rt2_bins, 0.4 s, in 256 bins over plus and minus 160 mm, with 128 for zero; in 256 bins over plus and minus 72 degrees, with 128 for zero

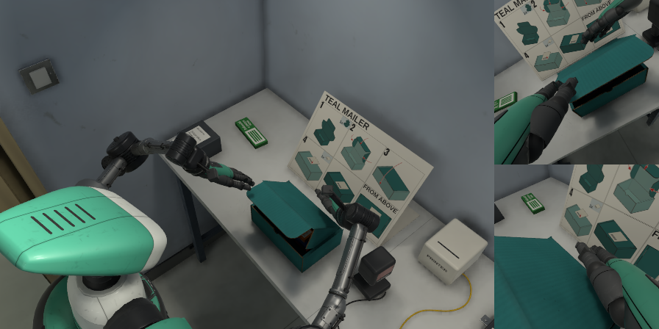R 602 -65 977, -47 41 -78, 83 52 -23, 30, tips 56 104 75, 27 144 97, 5 153 102, -18 145 98, -40 122 87. L 403 88 1078, -21 -16 -96, -98 -1 22, 29, tips 56 -104 74, 27 -143 97, 4 -153 102, -18 -144 98, -40 -123 85. Base. Camera 59 -548 2030, 37 55 -75, 79 -61 -5

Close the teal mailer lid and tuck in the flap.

0 133 153 116 127 128 140 176 128 128 128 128 128 128 128 128 128 128 128 128 128 128 128 119 104 136 140 131 117 176 127 128 129 128 128 128 128 128 128 128 128 128 128 128 128 128 128 128
